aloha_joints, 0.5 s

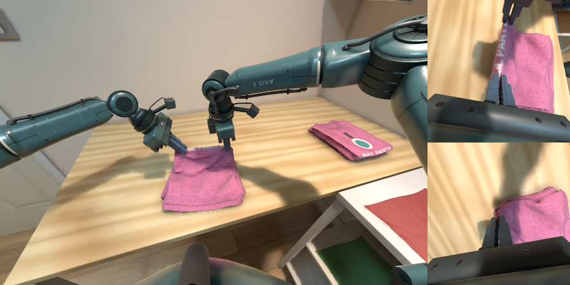R joints 115 16 -118 87 -73 80 -25, 502 -89 873, 9 -18 -98, -100 1 -9, 5. L joints 84 40 -82 95 106 -63 -42, 501 58 874, 6 -60 -80, -100 1 -8, 4. Torso joints 264. Base. Camera 115 -8 1204, 78 -7 -63, -9 -100 0
[1.470, 0.704, -1.429, 1.663, 1.843, -1.100, -0.731, 0.04, 2.004, 0.274, -2.056, 1.515, -1.278, 1.388, -0.444, 0.04, 0.264, 0.000, 0.000, 0.000]

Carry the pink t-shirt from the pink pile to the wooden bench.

[1.414, 0.590, -1.430, 1.421, 1.863, -1.133, -0.862, 0.00, 1.878, 0.196, -2.071, 1.273, -1.285, 1.390, -0.585, 0.00, 0.264, 0.000, 0.000, 0.000]
